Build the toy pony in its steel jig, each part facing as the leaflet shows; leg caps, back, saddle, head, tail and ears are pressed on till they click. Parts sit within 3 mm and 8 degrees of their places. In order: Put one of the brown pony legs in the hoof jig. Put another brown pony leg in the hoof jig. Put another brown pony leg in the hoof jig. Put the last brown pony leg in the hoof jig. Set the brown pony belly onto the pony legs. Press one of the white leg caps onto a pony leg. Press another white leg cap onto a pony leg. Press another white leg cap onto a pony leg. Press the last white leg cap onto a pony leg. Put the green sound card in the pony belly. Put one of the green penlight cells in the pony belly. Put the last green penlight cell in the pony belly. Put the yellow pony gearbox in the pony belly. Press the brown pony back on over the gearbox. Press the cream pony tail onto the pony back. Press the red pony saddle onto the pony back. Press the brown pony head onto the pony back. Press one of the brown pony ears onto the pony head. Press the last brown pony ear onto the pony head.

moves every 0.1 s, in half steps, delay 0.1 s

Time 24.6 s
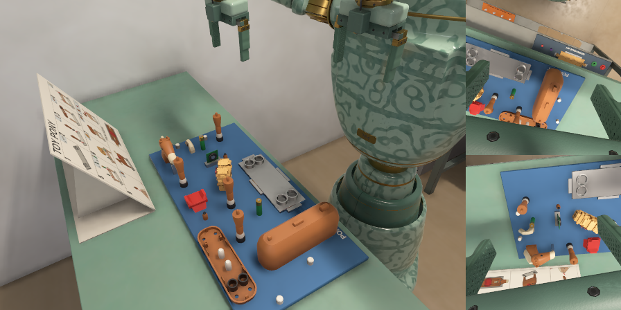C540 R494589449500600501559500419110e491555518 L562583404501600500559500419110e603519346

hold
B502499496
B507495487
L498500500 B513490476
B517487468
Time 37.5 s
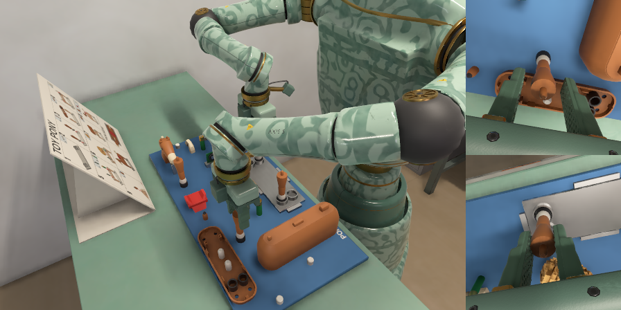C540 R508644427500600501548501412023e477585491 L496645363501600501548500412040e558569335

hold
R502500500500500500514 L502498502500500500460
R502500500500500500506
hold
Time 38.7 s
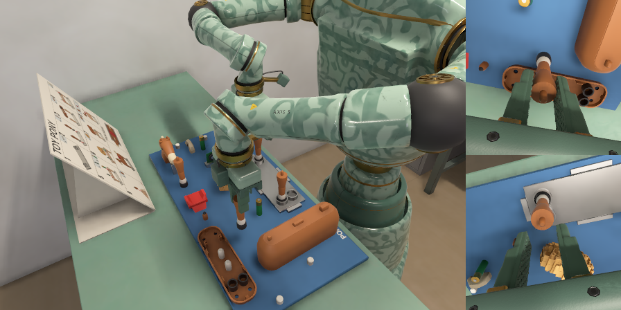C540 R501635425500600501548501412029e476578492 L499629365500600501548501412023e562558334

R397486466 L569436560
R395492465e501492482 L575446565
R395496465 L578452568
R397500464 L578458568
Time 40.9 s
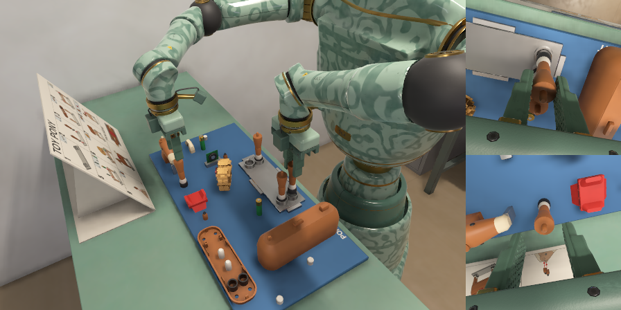C540 R456635410500600501547501412041e478575478 L528640392501600500548500412023e561557335

L502514500
L502514500
L502508500
hold
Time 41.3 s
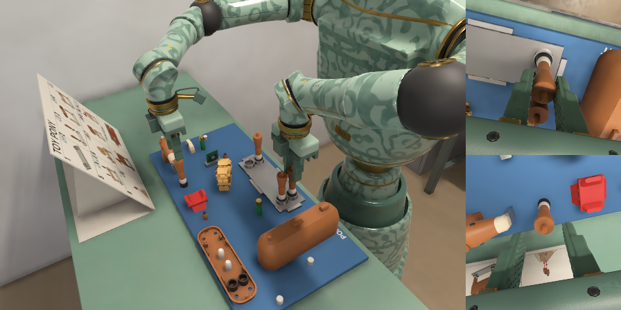C540 R456635410500600501547501412041e478575478 L528643392501600500548500412023e560559335

hold
R502512500 L500500502502500500500
R502526500
R500540500
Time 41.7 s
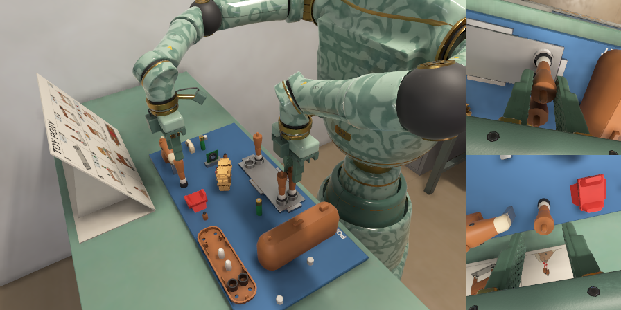C540 R457637410500600501547501412041e478576478 L528643392501600501548500412023e561559335

R500544502498498500500
R502538502
R502528502
R502514500 L502500500
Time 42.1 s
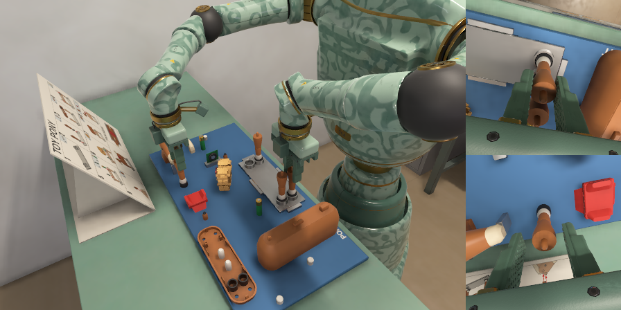C540 R457645410500600501548500412041e478581478 L528643392501600501548500412023e561559335

hold
hold
R500498500500500500460 L502500500500500500514
L500500500500500500507
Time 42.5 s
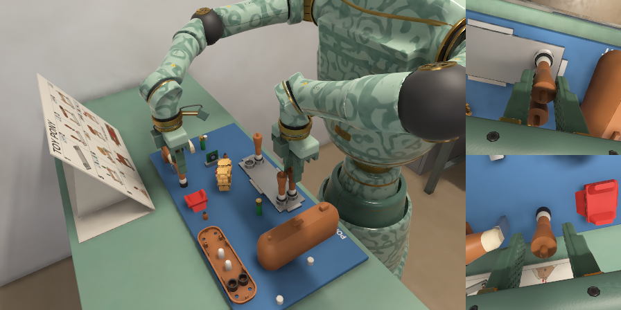C540 R457646410500600501548500412041e478581478 L528643392501600501548501412023e561559334

hold
L500500502
R502496500 L502496502
R502480500 L502480502
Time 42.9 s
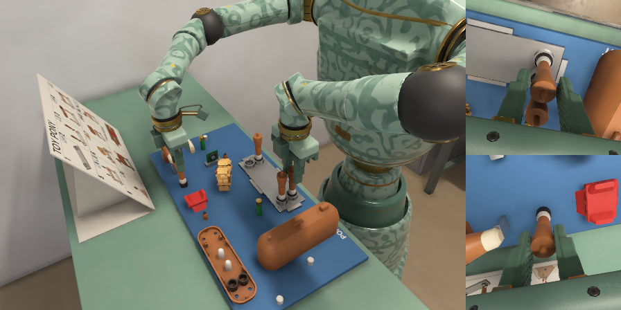C540 R457646410500600501548500412023e478581478 L528643392501600501548501412030e561559334

R502460502 L500460500498498500500
R511436504 L497454496498490500500
R522422509e494462515 L495456493500480500500
R541424514e494466525 L483462481500470500500
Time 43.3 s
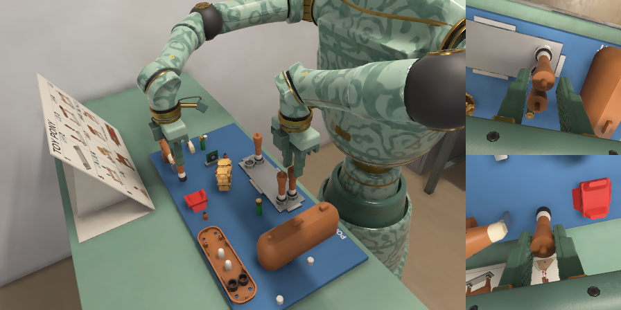C540 R458637410500600500548500412023e478574480 L528636391501600501552500415030e563553334

R560438519 L472466468500464500540
R579454525 L463476459500462500540
R594470531 L460488456500460500528
R603486534 L460500454500460500500
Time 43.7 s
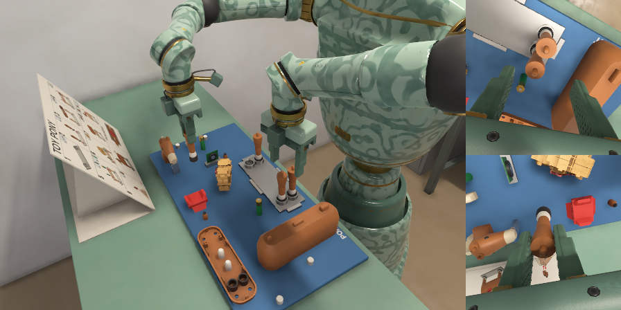C540 R469626413499600500548500412023e477570485 L523630386501600501570500428070e566549334

R605500533 L460506454500460500500
R603516532 L460510454498460500500
R596530529e499532506 L460512454498460500500
R575546524e500544502 L458514456500460500500
